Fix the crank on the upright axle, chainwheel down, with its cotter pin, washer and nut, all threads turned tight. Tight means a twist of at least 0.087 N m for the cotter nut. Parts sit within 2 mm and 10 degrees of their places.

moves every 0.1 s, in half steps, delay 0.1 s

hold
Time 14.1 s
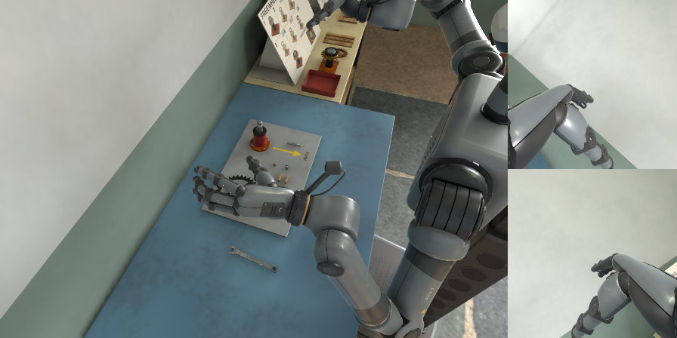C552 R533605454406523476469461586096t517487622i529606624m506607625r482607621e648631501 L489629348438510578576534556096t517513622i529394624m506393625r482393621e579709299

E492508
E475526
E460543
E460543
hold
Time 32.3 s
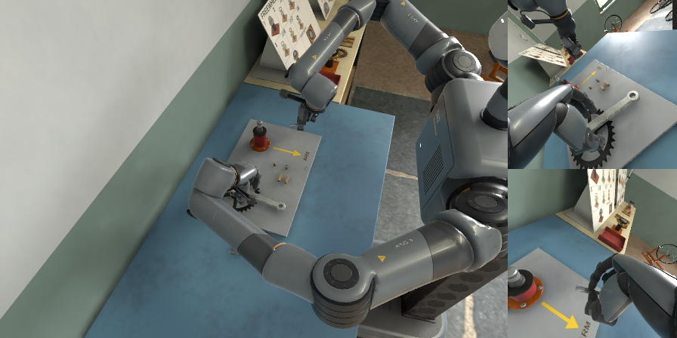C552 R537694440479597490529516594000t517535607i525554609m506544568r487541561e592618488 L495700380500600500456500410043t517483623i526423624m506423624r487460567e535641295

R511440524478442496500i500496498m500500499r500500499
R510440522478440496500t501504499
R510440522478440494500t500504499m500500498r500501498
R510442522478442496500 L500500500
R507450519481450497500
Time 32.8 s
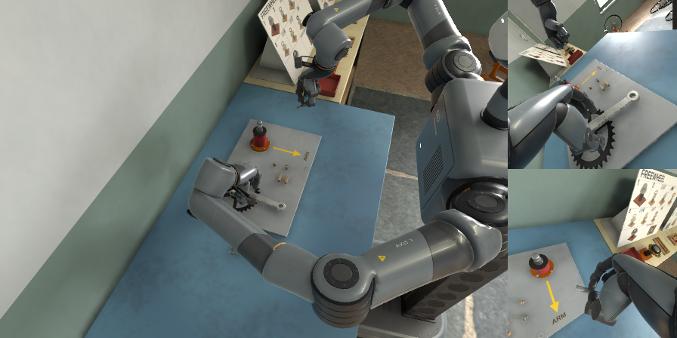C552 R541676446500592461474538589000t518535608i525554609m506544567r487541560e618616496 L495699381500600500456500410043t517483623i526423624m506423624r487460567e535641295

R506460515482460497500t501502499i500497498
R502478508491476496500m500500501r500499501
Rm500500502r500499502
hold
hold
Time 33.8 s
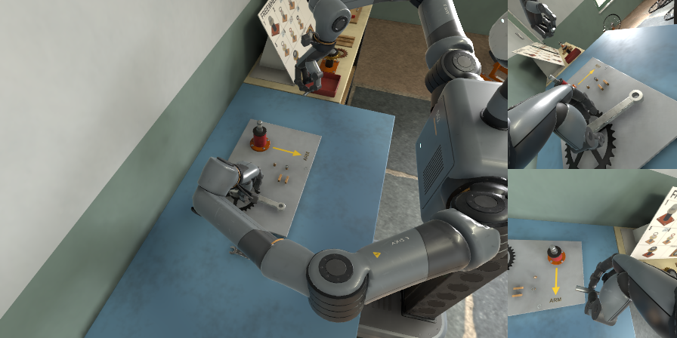C552 R543667449515587453451548573000t518535608i525554609m506544568r487541560e626617497 L496704384500600499455499411037t517480623i526426624m506427624r487460567e534644298

Lt500497500i500504500
Lt500501500i500499500m500500501
Lt500493499i500502500m500503499r500500499
Lt500499500m500501500
Lt500496499m500503499
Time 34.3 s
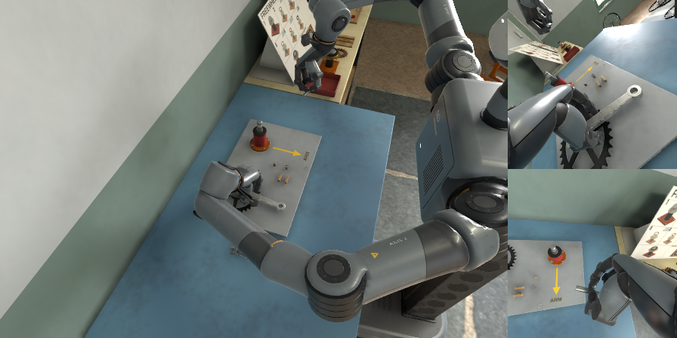C552 R543667449515587452451548572000t518535608i525554609m506544568r487541560e626617497 L496708384500600499455499411029t517476623i526430624m506432625r487460567e534645298

Lt500500501m500501500
Lt500497500i500504500m500504500r500500501
Lm500504500
Lt500496500i500504500m500504500
Lt500497500i500504500m500499500
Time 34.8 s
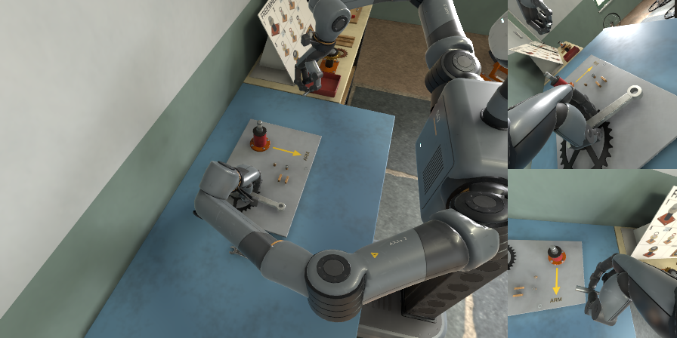C552 R543667449515587452451548572000t518535608i525554609m506544568r487541560e626617497 L496708385500600499455499411019t517471623i525435624m506436624r487460567e534645298

Lt500501500i500504500m500499500
Li500504500
Lt501490498i500504499m500505499r500500499
Lt502479494i499509497m500510496r500500497
Lt503472489i499513495m500514494
Lr500500497
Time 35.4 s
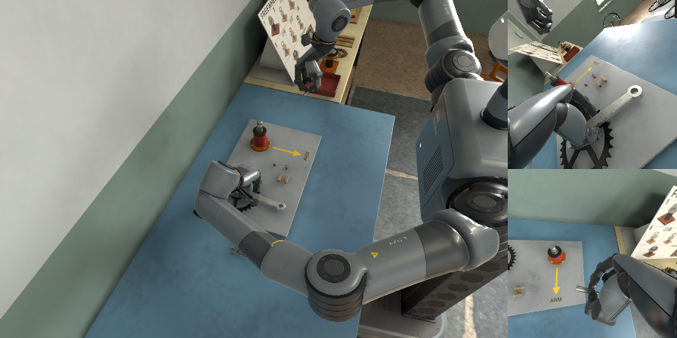C552 R543667449515587452451548572000t518535608i525554609m506544568r487541560e626617497 L496708385499600499455499411015t517469623i525438625m506437624r487460566e534645298

Lt503473490i499514495r500500497
Lt503474490m500514494r500500497
Lr500500497
hold
L500494500r500500497
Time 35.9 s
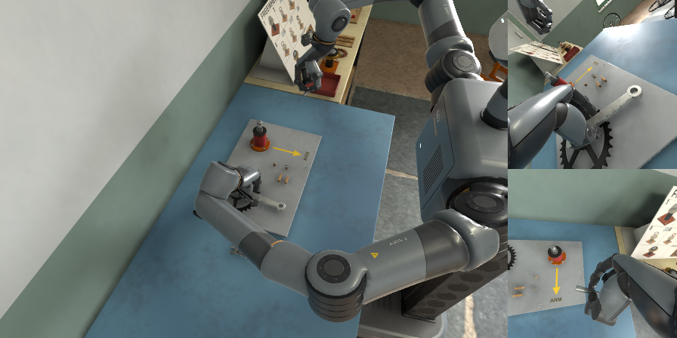C552 R543667449515587452451548572000t518535608i525554609m506544568r487541560e626617497 L496708384500600499455499411014t517468623i525438625m506438624r487460561e534645298

L500486500
L501470504
L504450507r500499498
L508432512
L507422517
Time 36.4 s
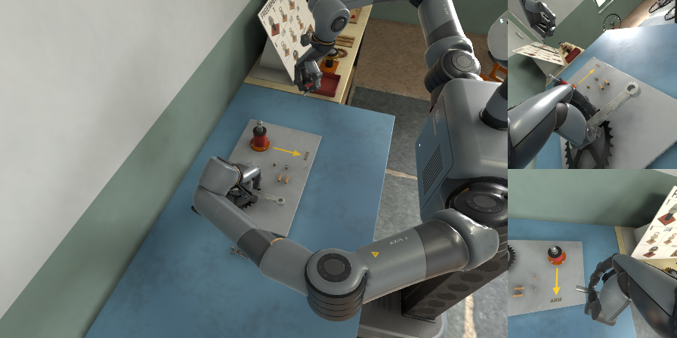C552 R543667449515587452451549572000t518535608i525554609m506544568r487541560e626617497 L496703385500600499455499411014t517468623i525438624m506438625r487459558e534643298

L511422524r500498499
L514428536500498500500
L520434550500496500500
L527438567500494500500
L532446578502494501500
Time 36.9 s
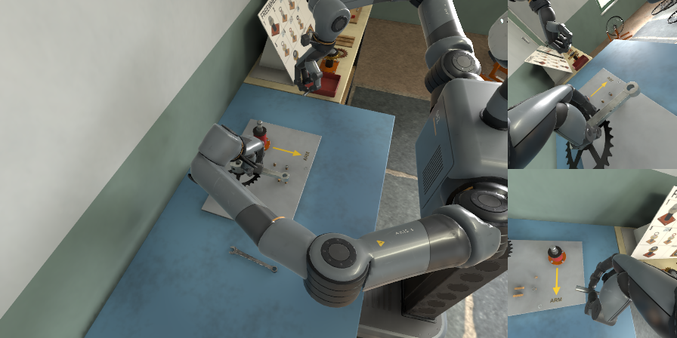C552 R543667449515587452451548572000t518535608i525554609m506544568r487541560e626617497 L499685393500600499456499410014t517468623i525438624m506438625r486457556e533635302

L532456580502496501500
L531470576501496502500
L531486576500496500500
L531498576500496500500
L531502576502496501500
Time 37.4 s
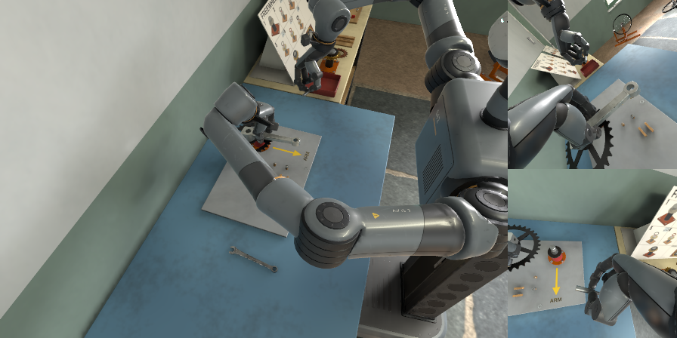C552 R543667449515587452451548572000t518535608i525554609m506544568r487541560e626617497 L506676412500600499460499408014t517468623i525438624m506438625r486457556e531630316

L530502573502496501500
L527504569501496502500
L523506554501496502500
L515510531
L506506513
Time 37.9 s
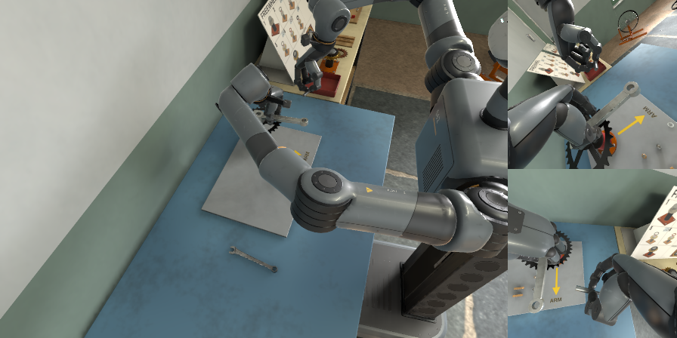C552 R543667449515587452451548572000t518535608i525554609m506544568r487541560e626617497 L514678433500600499464499407014t517468623i525438624m506438625r486457556e531630331

L501502502
hold
hold
hold
hold
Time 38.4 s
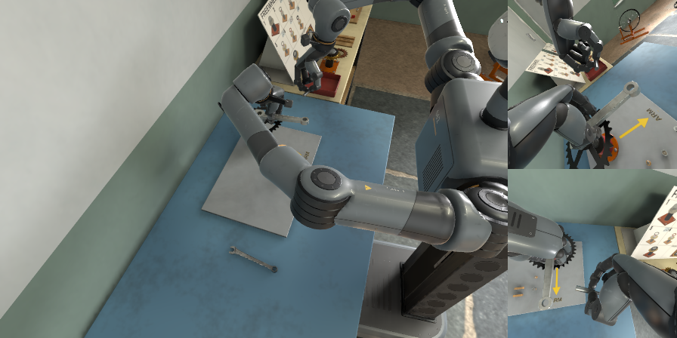C552 R543667449515587452451549572000t518535608i525554609m506544568r487541560e626617497 L514680435499600499464499407014t517468623i525438624m506438625r486457556e531631332

hold
L502494499
L504494499
hold
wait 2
L503498497505500511500
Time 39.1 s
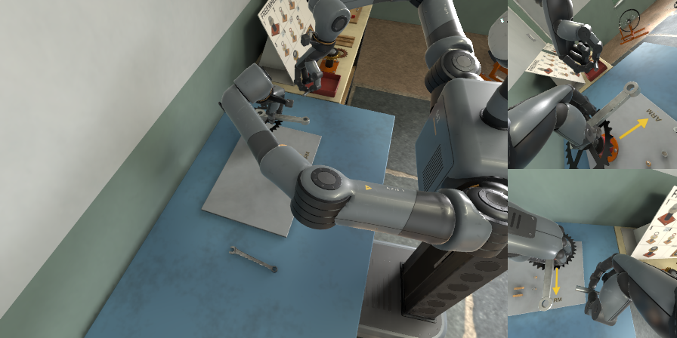C552 R543667449515586452451549572000t518535608i525554609m506544568r487541560e626617497 L515679435499600499464499407014t517468623i525438624m506438625r486457556e531631332

L505502495510500520500
R502498499 L504506493513500525500
L505508495511500524500
L505504496506500515500
hold
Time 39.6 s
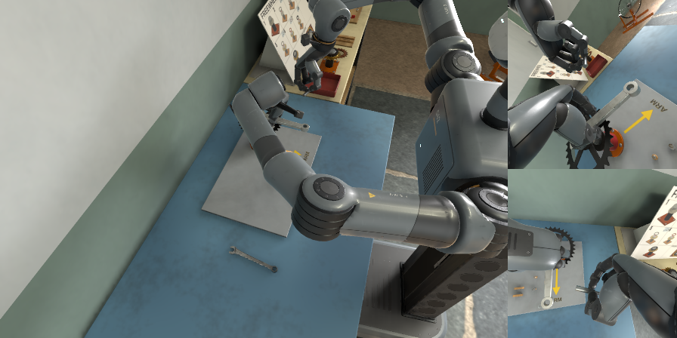C552 R543667449515587452451549572000t518535608i525554609m506544568r487541560e626617497 L515682434482598507464500407014t517468623i525438625m506438625r486457556e530629326

hold
hold
L500498500
L500500500
L502500499501500502500
L501500498
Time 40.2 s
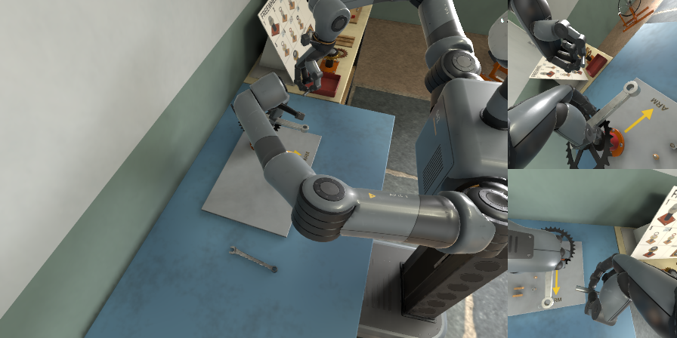C552 R543667449515587452451549572000t518535608i525554609m506544568r487541560e626617497 L515682435481598507464500407014t517468623i525438624m506438625r486457556e530629325

L499500498t504474490
L500500500
L500498500
L498498501
hold
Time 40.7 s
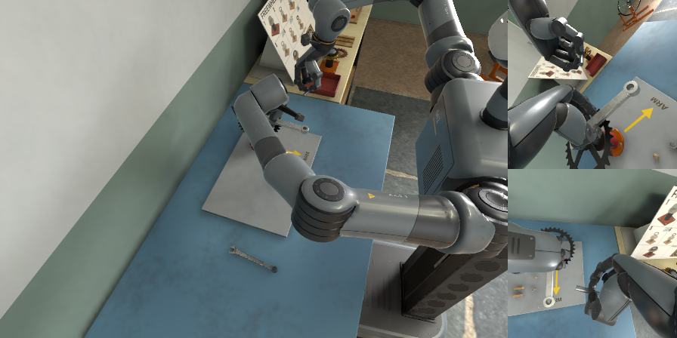C552 R543667449515587452451549572000t518535608i525554609m506544568r487541560e626617497 L514683435480598507464500407014t517468623i525438625m506438624r486457556e530629325

L500496500
hold
hold
L498496501497500497500
L498498501493502491500
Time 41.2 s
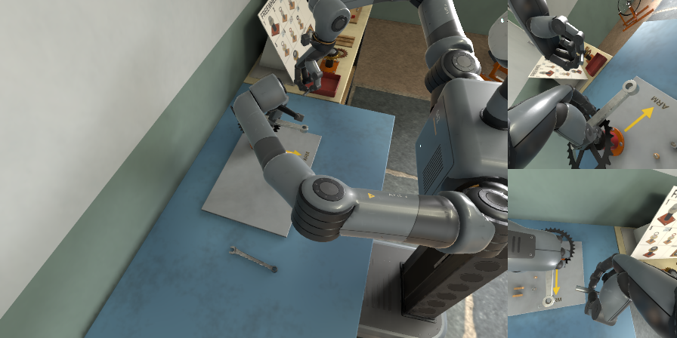C552 R543667449515587452451549572000t518535608i525554609m506544568r487541560e626617497 L514683435480598507464500407014t517468623i525438624m506438624r486457556e530630325

L498500501495502491500
L498504501496502493500
L498506501496500495500
L498508499499500496500
L498508499499500498500
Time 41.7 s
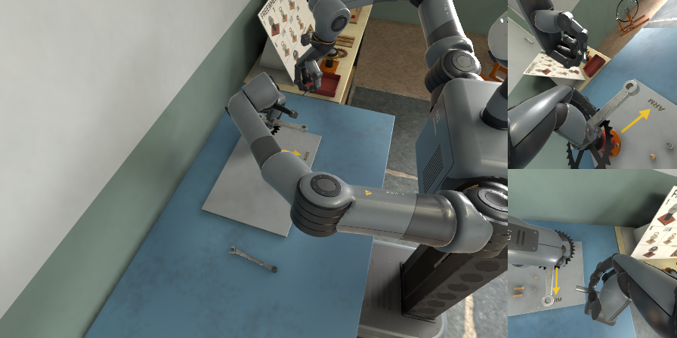C552 R543667449515587452451549572000t518535608i525554609m506544568r487541560e626617497 L514684435488599503463498407014t517468623i525438625m506438624r486457556e530632329

L498506501
L500506500
L499508498
L499508498503500503500
L501506498504500505500
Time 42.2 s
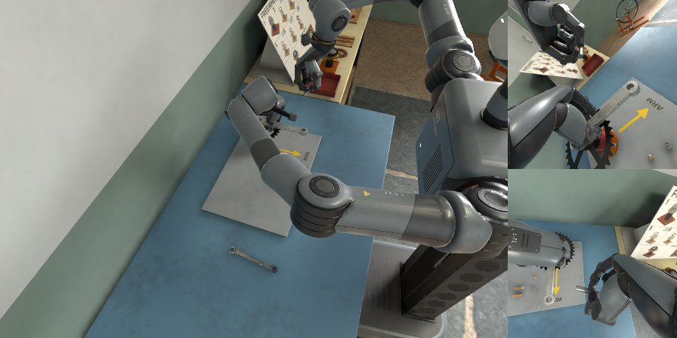C552 R543667449515587452451549572000t518535608i525554609m506544568r487541560e626617497 L514688435489599503462498407014t518468623i525438625m506438624r486457556e530633329

L501506498502500506500
L502504499
L500500500501500502500
hold
hold
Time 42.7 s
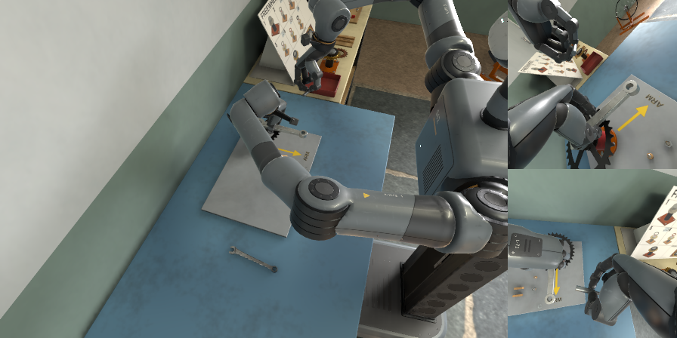C552 R543667449515586452451549572000t518535608i525554609m506544568r487541560e626617497 L514690435486599504462498407014t518468623i525438625m506438624r486457556e530634328

L500500500t502480493i499510497m500511495
Lt501493498i500503499m500504498
Lt500501500i500499500m500499500
Lt500501500i500499500m500499500
Lt500502500i500499500m500498500
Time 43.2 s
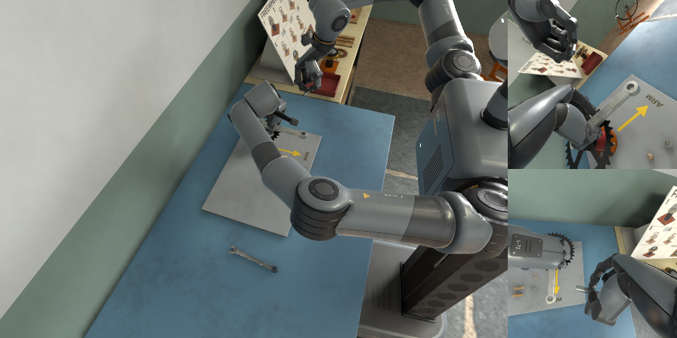C552 R543667449515587452451548572000t518535608i525554609m506544568r487541560e626617497 L514690435486599504462499407015t518469623i525437625m506437625r486457556e530634328

Lt500502500i500498500m500498500
Lt500505500i500495500m500495500r500501502
Lt499504500m500496500r500501505
Lr500501505
Lr500501505
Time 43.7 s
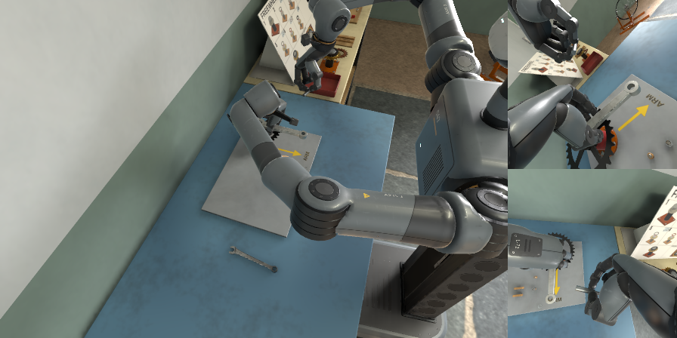C552 R543667449515587452451548572000t518535608i525554609m506544568r487541560e626617497 L514690435486599504462499407026t518474623i525432625m506432625r487458558e530634328

Lr500501505
Lr500501504
Lr500501503
Lr500501502
hold
L502494499t500503500i500498500m500497500
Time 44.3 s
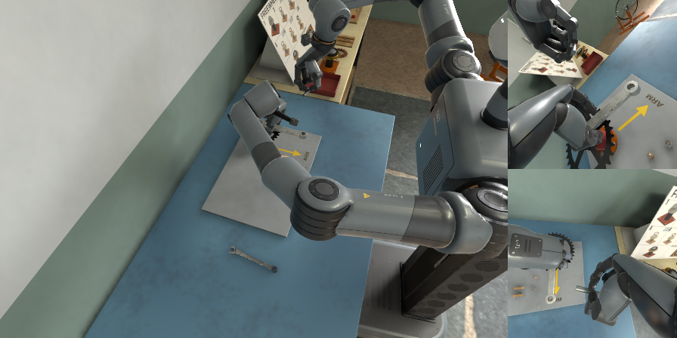C552 R543667449515587452451548572000t518535608i525554609m506544568r487541560e626617497 L514690435486599504462499407028t517475623i526431625m506431625r487460566e530634328

L502474499t500507500i501493500m500493500
L500450500t500502500i500498500m500498500
L500428500t500506500i501495500m500495500
L502420499t500510500i501491500m500491500
L501446498t500513500i501487500m500487500
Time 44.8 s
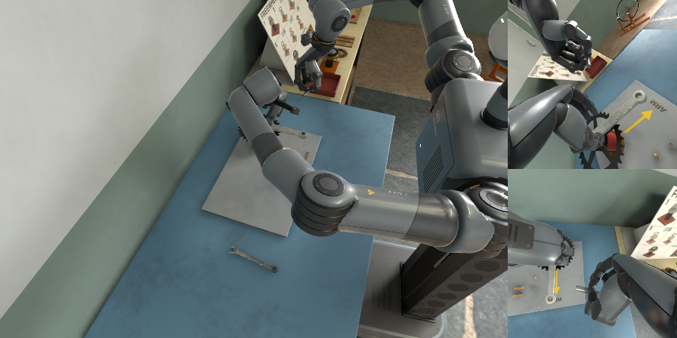C552 R543667449515587452451548572000t518535608i525554609m506544568r487541560e626617497 L514680435486599504462499407037t517479623i526427625m506427625r487460567e530629328

L499480498
hold
hold
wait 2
Lt500501500i500499500m500501500
Lt500505501i501494501m500512496
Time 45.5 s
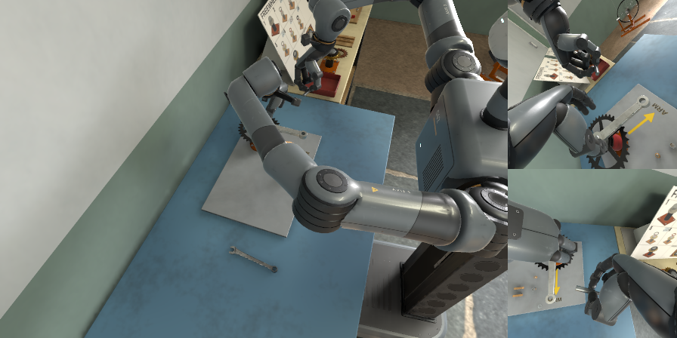C552 R543667449515587452451548572000t518535608i525554609m506544568r487541560e626617497 L514674435486599504462499407062t517492623i527414625m506414625r487460567e531626328

Lt500512500i501488500m500530482
Lt500517499i501484499m500536464
Lt500515498m500527461
Li501493498m500513473
hold
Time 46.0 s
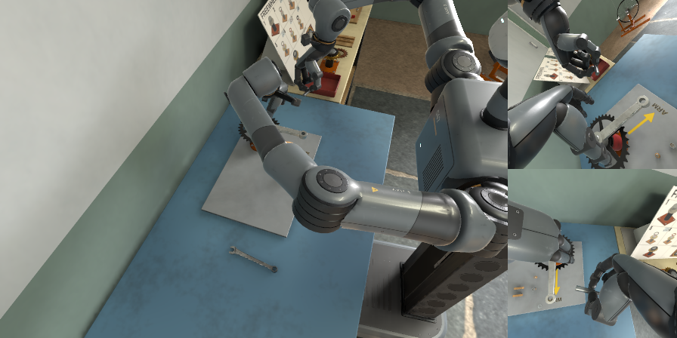C552 R543667449515587452451548572000t518535608i525554609m506544568r487541560e626617497 L514674435486599504462499407069t516509623i529397624m506452591r487460567e531626328

Lm500502493
Lm500500495
L502496491508496498500t501495501i500503500
L505492474522488496500t500490502i499509500
R494502485499504504500 L508488454535482492500t500489501i499509499
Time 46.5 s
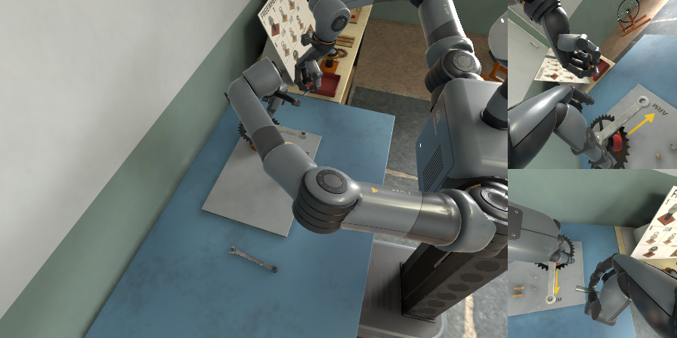C552 R543667449515586452451549572000t518535608i525554609m506544568r487541560e626617497 L514673434486599506463501407067t517512622i528400625m506456575r487460567e531627326

R484508463496512509500 L510484439545478490500t500489499i500507498
R471514441492518515500e474492497 L511482433551474488500t500489494i499507493
R461520426487524520500 L513484432553472488500t500487487i499511486
R458522414484528523500 L513486434555474487500t500488486i499511486
R457524412484530523500 L514486436555474487500t500490490i499510491
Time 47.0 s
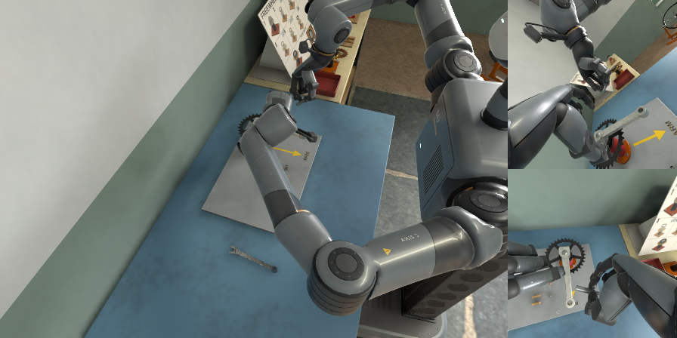C552 R538669440503585447454548575000t518535608i525554609m506544568r487541560e621616497 L517669422488592538482536408043t517494620i527414621m506456575r487460567e536637294

R460522422485526521500 L512488439553474488500t500490495i499510496
R469516440488520516500t500503499i500496497 L512490445547476489500t500490498i499510499
R480512456491514513500t500504499m500500499r500500499 L510492452543478490500t500490499i499506499
R489506476494508508500t500503499 L508494461542480493500i499505500
Rt500502499i500497498 L504500470538480494500t501502500i500503499
